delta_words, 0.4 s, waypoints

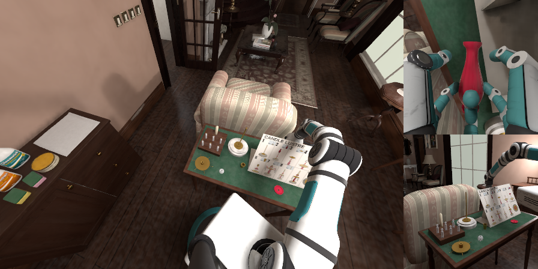R 609 858 463, 0 100 0, -100 0 -7, 60, tips 0 -63 147, 60 -20 147, 17 24 150, 13 -17 93, -26 -9 149. Base. Camera 1705, 0 83 56, 100 0 0

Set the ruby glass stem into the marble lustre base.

R up 153 close 15t500500500i500500500m489490495r500500500l512507494 B500500500
